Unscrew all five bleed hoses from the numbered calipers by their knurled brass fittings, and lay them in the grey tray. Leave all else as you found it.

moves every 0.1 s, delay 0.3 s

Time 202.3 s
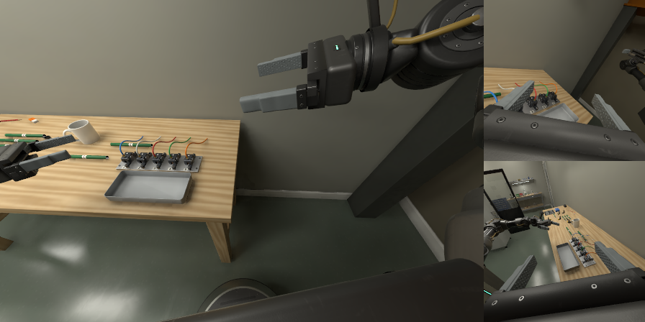C546 R505526318408529527526493596110e622530319 L389569331579507561561479423110e342556220 E491547

hold
R500499500 L500499500
R500495500e500495500 L500495500e500495500
R500490500e500490500 L500490500e500490500
R500484500e500484500 L500484500e500484500
R501480500e500480500 L500480499e500480500
R501475500e500476500 L500475500e500476500
R500471500e500473500 L501472500e500474500
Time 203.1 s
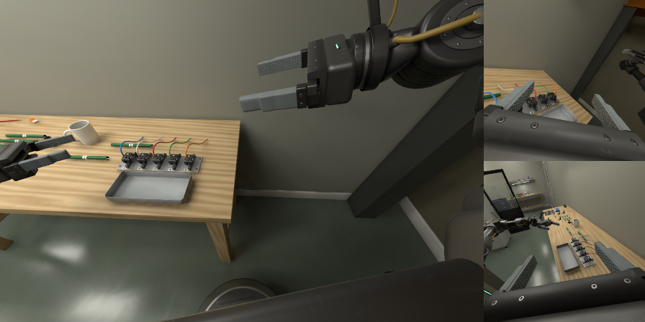C546 R505526318408529527526493596110e622530319 L389569331579507561561479423110e342556220 E491547

R500470499e499472500 L501470500e500474500
R500472499e499473500 L500471499e500474499
R500474499e500475500 L500474499e500475499
R500477500e500477500 L500477500e500477500
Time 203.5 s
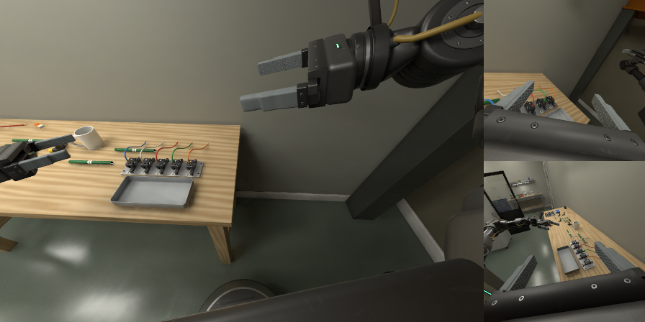C546 R505526318408529527526493596110e622530319 L389569331579507561561479423110e341556220 E491547

R500477500e500477500 L500477500e500477500
R500478500e500478500 L500478500e500477500
R500478500e500478500 L500478500e500478500
R500478500e500478500 L500478500e500479500
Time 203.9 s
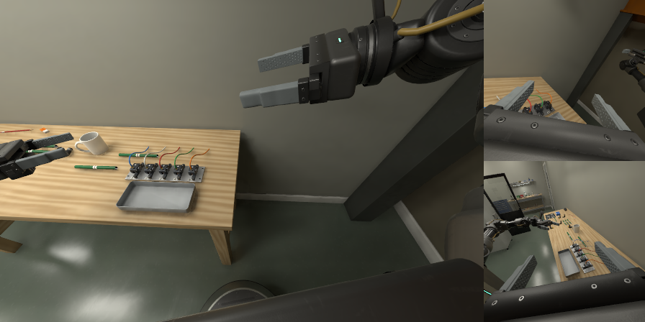C546 R505525318408529527526493596110e621529319 L389568330579507561561479423110e341556220 E491547

R500478500e501478500 L500478500e500478500
R500477500e500477500 L500477500e500477500
R501478500e500478500 L501477500e500477500
R501476500e500477500 L500476500e500477500
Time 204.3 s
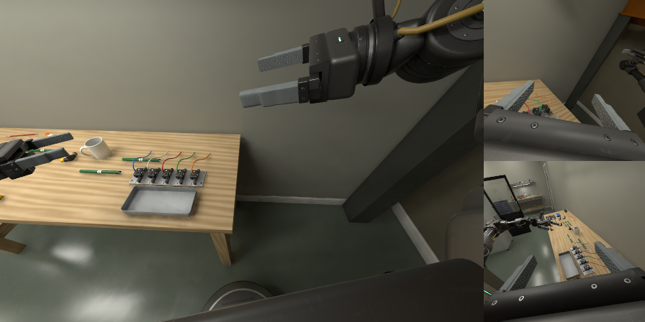C546 R505524318408529527526493596110e621529319 L389567330579507561561479423110e342556220 E491547

R500477500e500477500 L500478500e500477500
R500477500e500476500 L500477500e500477500
R500477499e500476500 L500476500e500476500
R500475499e500475500 L500475500e500475500
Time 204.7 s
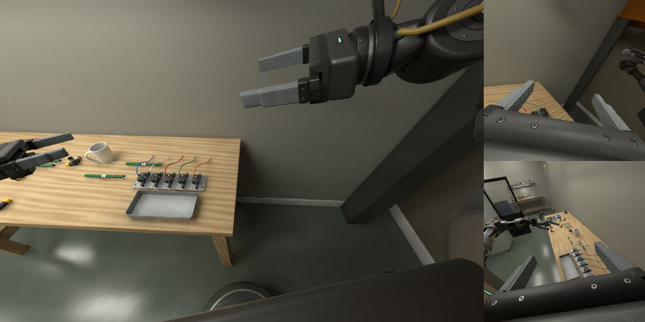C546 R505525318408529527526493596110e621529319 L389568330579507561561479423110e342556220 E491547

R500476500e500476500 L500475500e500475500
R500477500e500477500 L501477499e500476500
R500478500e500478500 L501478500e500477500
R500477500e500478500 L500478500e500478500
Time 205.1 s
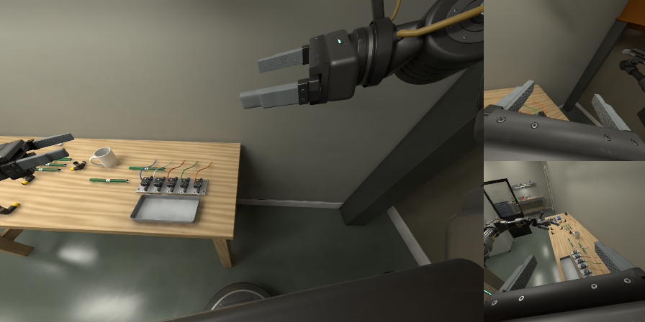C546 R505525318408529527526493596110e621529319 L389568331579507561561479423110e342556220 E491547

R500478500e500479500 L500478500e500479500
R500480500e500480500 L500480500e500480500
R501483500e501481500 L500482500e500481500
R501486500e502483501 L500486500e500481501
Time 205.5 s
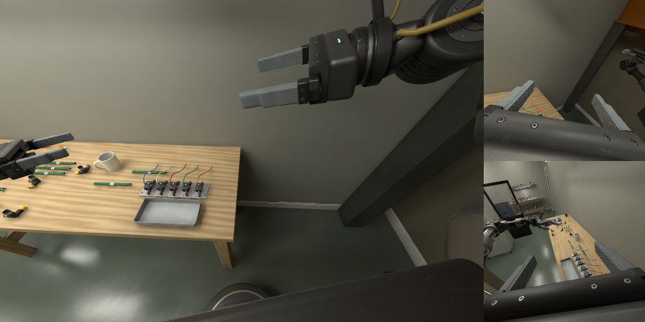C546 R505525318408529527526493596110e621529319 L389568331579507561561479423110e341556220 E491547

R501490500 L500491500e499487500
hold
R500500500
hold
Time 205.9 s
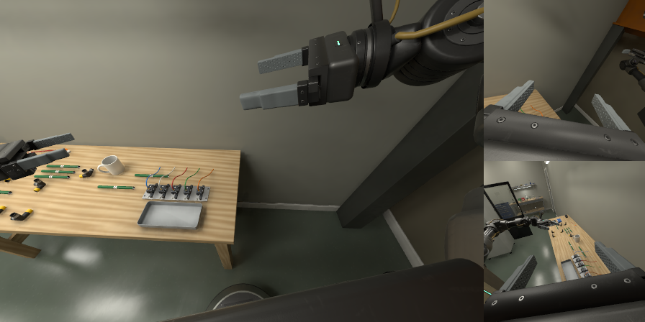C546 R505526318408529527526493596110e622530319 L389569331579507561561479423110e342556220 E491547

hold
hold
hold
B502500493
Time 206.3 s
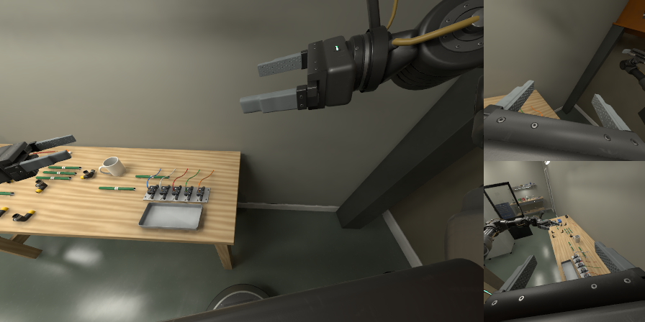C546 R505527318408529527526493596110e622531319 L389570331579507561561479423110e342557220 E491547

B508500477
Re503496496 L501500501 B514499459
L503500504 B517499449
R504501506e506496494 B516499452
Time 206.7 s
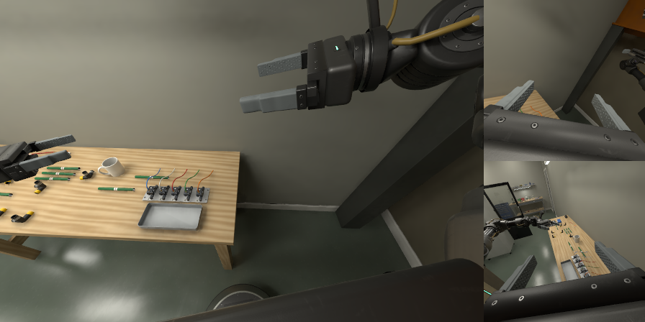C546 R505526318408529527526493596110e621531320 L389569331579507561561479423110e342557219 E491547

B512500466
R501499497
R497498492e493505507 L497498493
Re493505507
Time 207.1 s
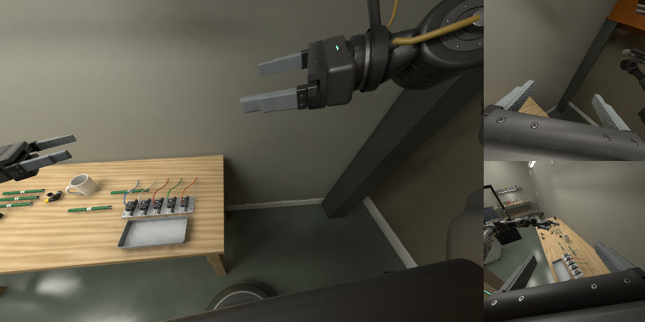C547 R505527318408529527526493596110e621529317 L390570330579507561561479423110e341557216 E491547

hold
hold
hold
hold
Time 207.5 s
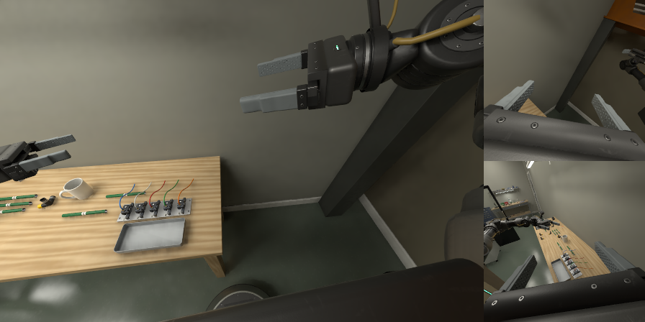C546 R505526318408529527526493596110e622531320 L389569331579507561561479423110e342557221 E491547

hold
hold
R498499498
hold
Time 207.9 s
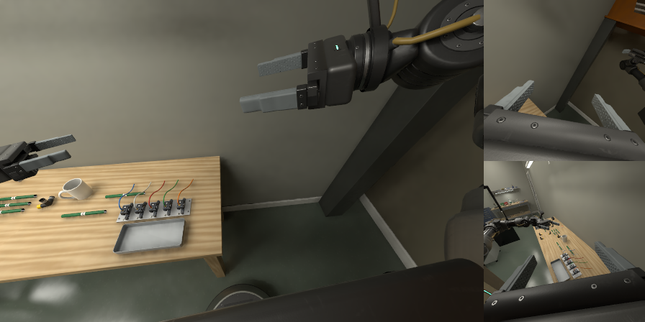C546 R505527318408529527526493596110e621530318 L389569330579507561561479423110e341556219 E491547

L501500502500500500460
L502501501500500500460
L502502500501500501460
L504507500502501502500
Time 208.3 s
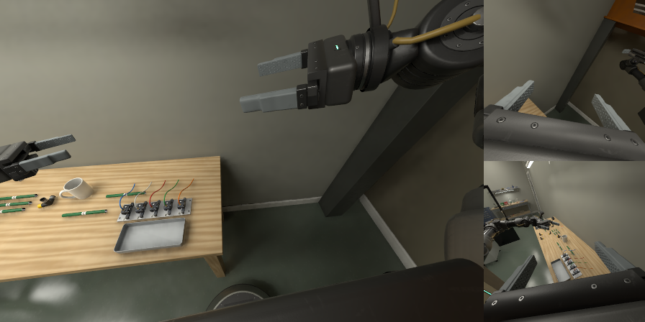C546 R505526318408529527526493596110e622530319 L389569331579507561561479423110e342557220 E491547

L507514502503502503500
L512525504502503504500
L518535507501505505460
L524544508499508507460
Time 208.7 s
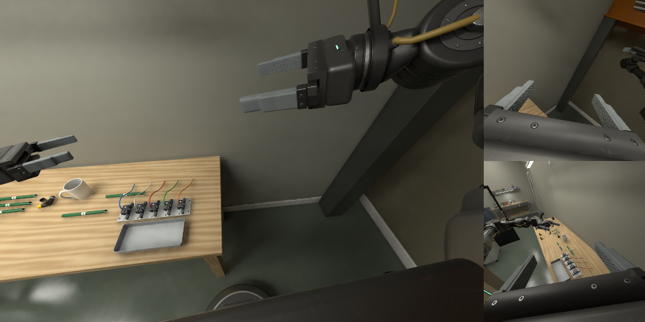C546 R505526318408529527526493596110e621530319 L390571331579507560560481423108e341557221 E491547

L527550508498512509460
L528555507498515513473
L528557507499518517500
L529558507500521521500
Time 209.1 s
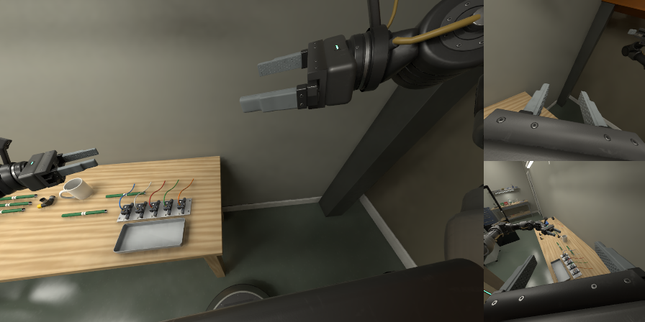C546 R505526318408529527526493596110e622530319 L397585333583513554555486418050e342564226 E491547

L529558507501524524500
L528559506503527528500
L526559505506529531500
L524559505508530534500
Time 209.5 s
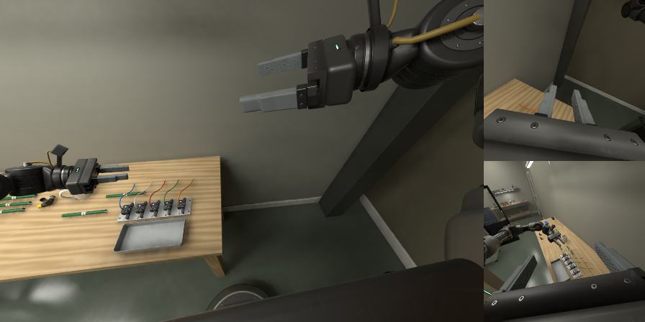C546 R505526318408529527526493596110e622530319 L408606336589532533536496407030e346573244 E491547

L522559505510532537500
L520560506512533540500
L518559508513534541500e546484561
L517555509514534540500e550477558
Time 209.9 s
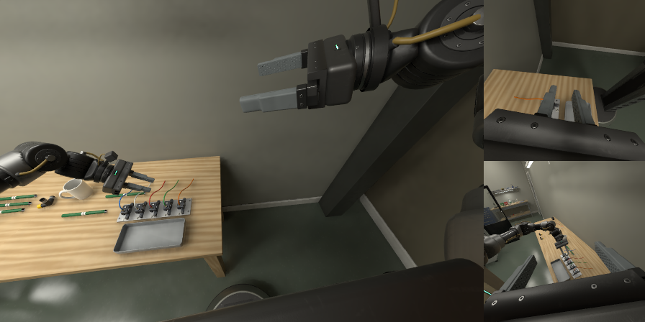C546 R505526318408529527526493596110e622530319 L418629338577564505498510401030e354571269 E491547

L515548510514533538500e556469556
L512539509512529533500e558468548
L508529507510524526500e554473539
L504518504507516517500e539482525
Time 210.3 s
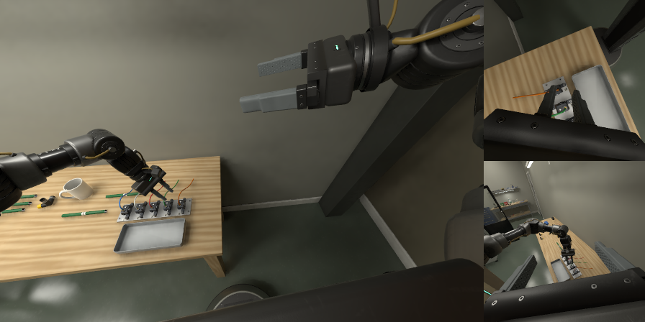C546 R505526318408529527526493596110e622530319 L424651341534594493449512415030e371565293 E491547

L502509501504509509500e523489514
L500504500501504504500e512495507
hold
hold
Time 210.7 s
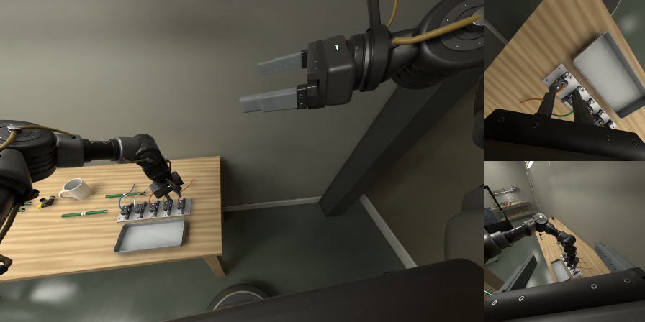C546 R505526318408529527526493596110e621530319 L426661344501600499424501435030e390555308 E491547

hold
hold
hold
hold
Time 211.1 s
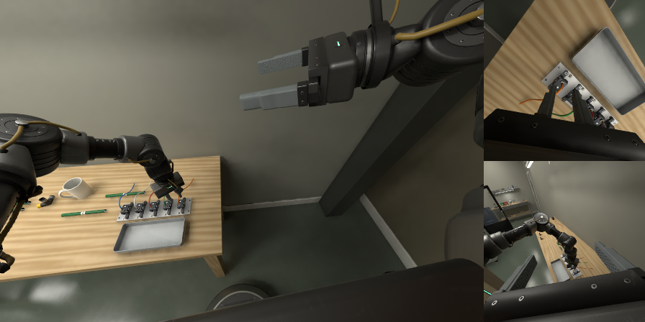C546 R505526318408529527526493596110e622530319 L427660344500600500423499436030e394553310 E491547

L500502500501499499500
L500508501
L499514502e505506503
L500522503e511509505
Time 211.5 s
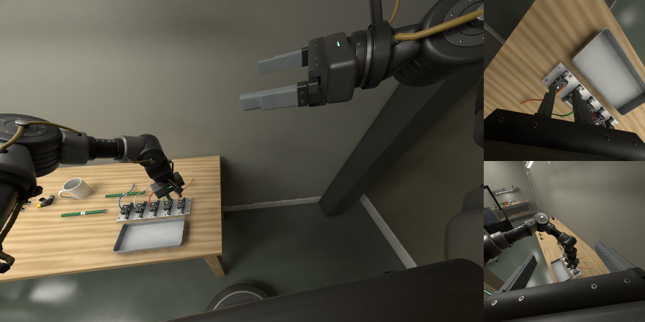C546 R505526318408529527526493596110e621530319 L427660344500600500423499436030e393553310 E491547

L500526503500499500500e512513505
L499530502e512518505
L498529503e513517505
L495526505e514512505
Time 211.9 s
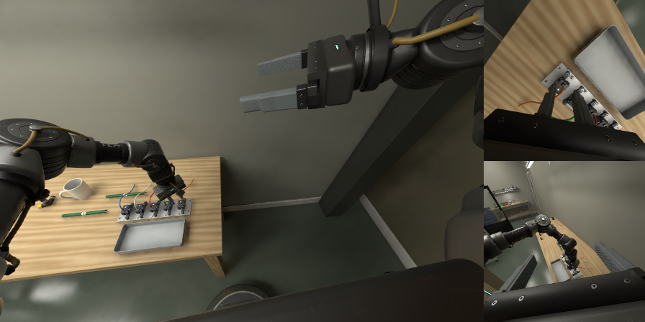C546 R505526318408529527526493596110e622530319 L427667345500600500424500436030e395556311 E491547

L494520506e512509504
L495512505e509504503
L497506503e504502501
Le502501501
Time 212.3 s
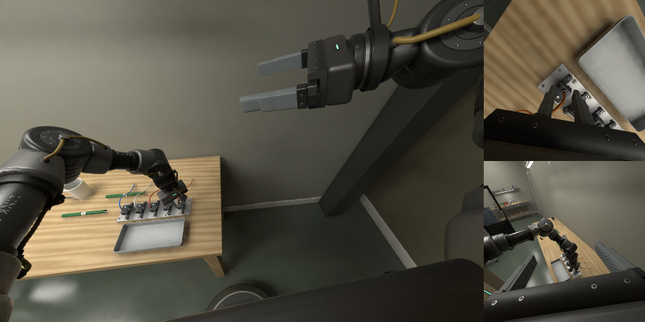C546 R505526318408529527526493596110e622530319 L426678346500600500424500435030e400562312 E491547

hold
hold
L500499500500500500470
hold
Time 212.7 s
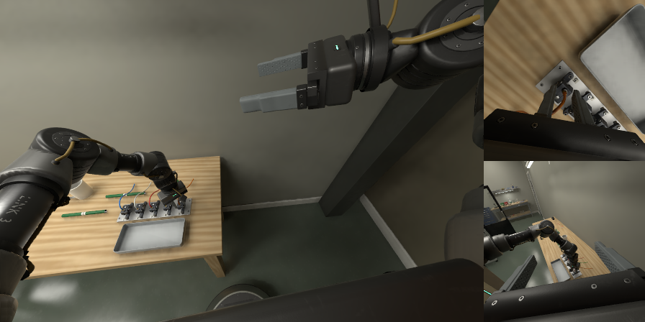C546 R505526318408529527526493596110e621530319 L425680347500600500424500435030e402563313 E491547

L500500500
hold
hold
hold
hold
